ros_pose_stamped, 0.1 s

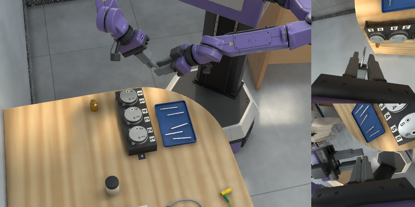R 527 -69 193, -17 62 -77, 20 -74 -64, 4. L 518 -41 172, 19 -74 -64, 97 26 -1, 25. Camera 1433 406 1323, -54 -27 -80, -47 88 2
right_pose: {position: {x: 0.5269, y: -0.0693, z: 0.1932}, orientation: {x: -0.932, y: -0.123, z: 0.045, w: 0.338}}
right_gripper: {position: 0.0039}
left_pose: {position: {x: 0.5181, y: -0.0405, z: 0.1720}, orientation: {x: 0.551, y: 0.720, z: -0.259, w: 0.334}}
left_gripper: {position: 0.0249}

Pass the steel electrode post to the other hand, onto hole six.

right_pose: {position: {x: 0.5267, y: -0.0692, z: 0.1933}, orientation: {x: -0.932, y: -0.122, z: 0.044, w: 0.338}}
right_gripper: {position: 0.0002}
left_pose: {position: {x: 0.5171, y: -0.0356, z: 0.1758}, orientation: {x: 0.551, y: 0.720, z: -0.259, w: 0.334}}
